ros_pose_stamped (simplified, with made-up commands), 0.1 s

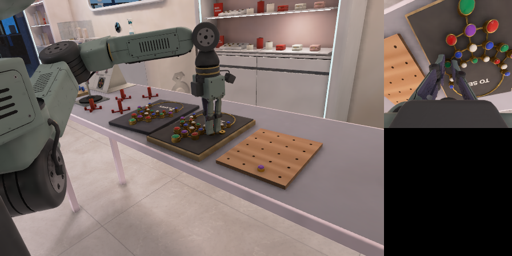R 669 -165 48, 0 0 -100, 65 76 0, 14. Base. Camera 23 -373 346, 85 35 -40, 35 -93 -9
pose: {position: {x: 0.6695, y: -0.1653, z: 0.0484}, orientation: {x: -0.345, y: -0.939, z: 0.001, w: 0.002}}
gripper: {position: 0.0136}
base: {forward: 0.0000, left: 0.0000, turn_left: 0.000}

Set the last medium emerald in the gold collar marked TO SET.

pose: {position: {x: 0.6695, y: -0.1653, z: 0.0394}, orientation: {x: -0.345, y: -0.939, z: 0.001, w: 0.001}}
gripper: {position: 0.0002}
base: {forward: -0.0001, left: 0.0001, turn_left: 0.000}
